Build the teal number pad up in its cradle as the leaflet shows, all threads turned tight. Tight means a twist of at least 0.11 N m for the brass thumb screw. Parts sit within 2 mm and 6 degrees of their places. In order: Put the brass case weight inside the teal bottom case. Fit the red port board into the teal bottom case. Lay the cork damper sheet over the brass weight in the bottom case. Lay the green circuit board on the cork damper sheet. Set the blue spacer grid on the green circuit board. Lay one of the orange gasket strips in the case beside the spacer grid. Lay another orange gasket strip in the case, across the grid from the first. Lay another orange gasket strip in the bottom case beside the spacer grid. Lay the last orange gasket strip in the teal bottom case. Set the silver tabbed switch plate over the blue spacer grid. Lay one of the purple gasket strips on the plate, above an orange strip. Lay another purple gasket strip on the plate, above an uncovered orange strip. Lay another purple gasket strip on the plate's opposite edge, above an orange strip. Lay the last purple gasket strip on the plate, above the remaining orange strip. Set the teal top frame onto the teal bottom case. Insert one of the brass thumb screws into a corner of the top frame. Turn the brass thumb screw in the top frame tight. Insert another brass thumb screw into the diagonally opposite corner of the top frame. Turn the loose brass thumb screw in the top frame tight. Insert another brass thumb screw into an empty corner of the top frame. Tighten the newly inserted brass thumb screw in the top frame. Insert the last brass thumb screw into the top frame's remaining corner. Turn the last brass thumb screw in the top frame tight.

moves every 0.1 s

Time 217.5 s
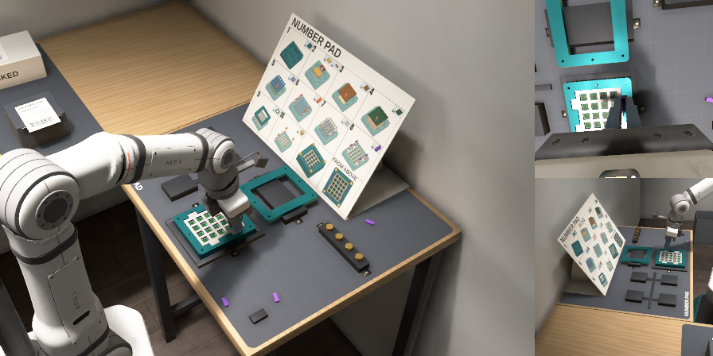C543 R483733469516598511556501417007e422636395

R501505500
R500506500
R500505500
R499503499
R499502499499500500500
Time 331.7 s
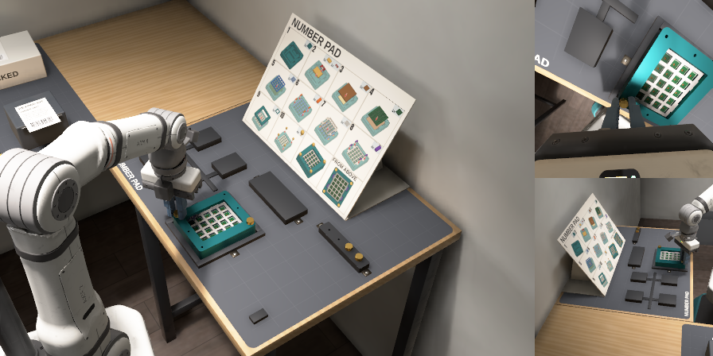C543 R451733477501600501594500466014e423636397

hold
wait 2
R500500500500524501500
R500500500500545501500
R500500500500545501500
R500500500500535500500
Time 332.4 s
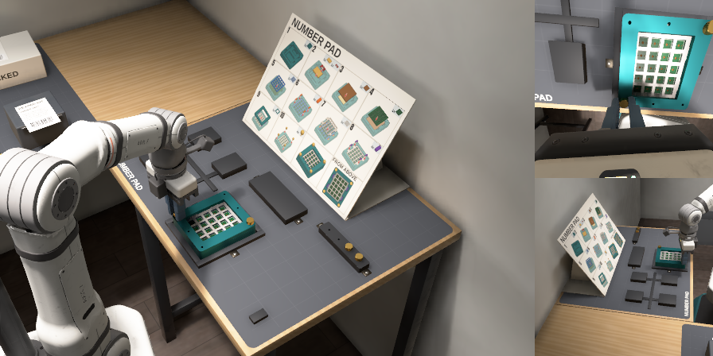C543 R451733477500600501568500427014e423636397

R500500500500530500500
R500499500500529500500
R500499500500528500500
R500499500500528500500
R500499500500528500500
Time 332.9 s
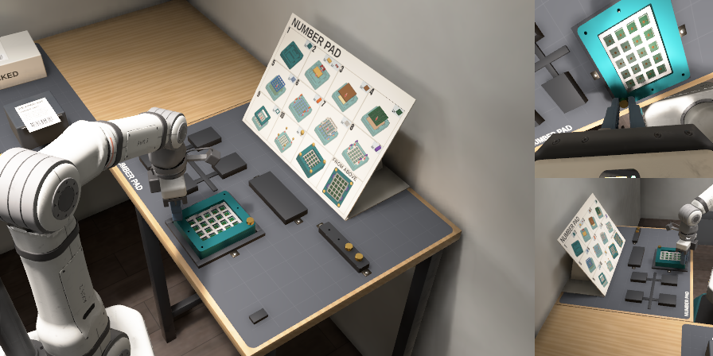C543 R451733477500600501517501401014e423636397

R500499500500529500500
R500499500500529500500
R500499500500527500500
R500499499500521500500
R500499499500514500500
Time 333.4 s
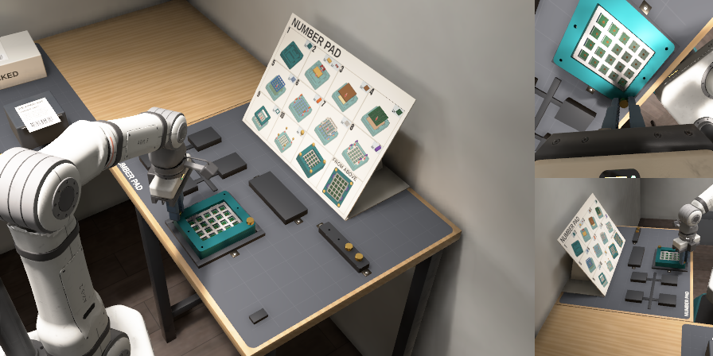C543 R451733477500600501472501404014e423636397

R500500500500500500500
hold
hold
hold
hold
R500500500500502500500
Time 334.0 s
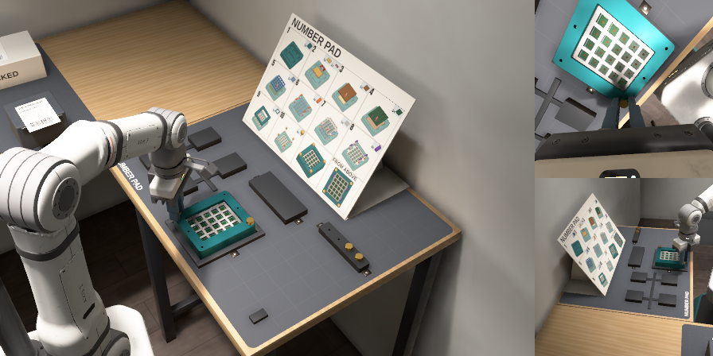C543 R451733477500600501474501403014e423636397

R500500500500517500500
R500500500500533500500
R500500500500540500500
R500500500500541500500
R500500499500541500500
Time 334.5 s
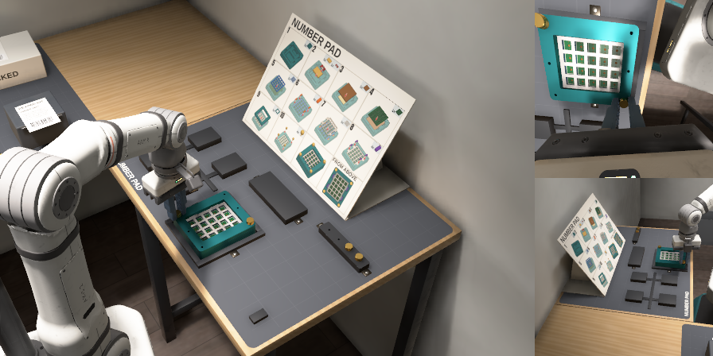C543 R451733477500600500424500435014e423636397

R500500499500539500500
R500500499500533500500
R499500500500525500500
R499500500500514500500
hold
